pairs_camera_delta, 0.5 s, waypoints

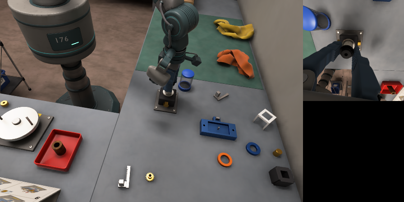R 60 -50 685, -6 64 77, -40 69 -61, 33. Camera 1390, 6 -64 -77

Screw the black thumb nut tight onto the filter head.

position x=+6 y=+3 z=-3 rotation rx=+1.2 ry=-11.8 rz=-14.0 grip=+12
